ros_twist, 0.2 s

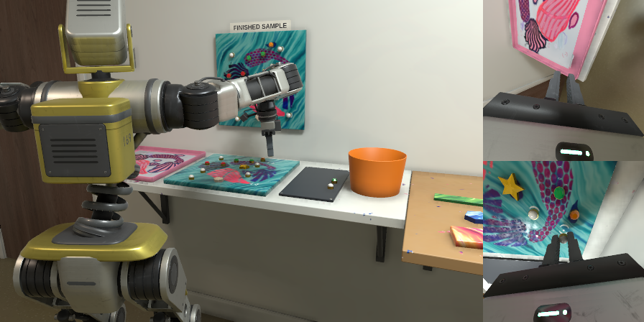R 544 -379 58, 0 -9 -100, 100 1 0, 16. L 445 282 131, 54 -20 -82, -77 28 -57, 14. Base. Camera -869 -394 416, 96 8 -27, 8 -100 -2

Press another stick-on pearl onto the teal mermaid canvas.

right_twist: {linear: {x: 0.000, y: 0.000, z: -0.056}, angular: {x: 0.00, y: 0.00, z: 0.00}}
right_gripper: {position: 0.000}
left_twist: {linear: {x: 0.000, y: 0.000, z: 0.000}, angular: {x: 0.00, y: 0.00, z: 0.00}}
left_gripper: {position: 0.014}
cmd_vel: {linear: {x: 0.000, y: 0.000}, angular: {z: 0.00}}
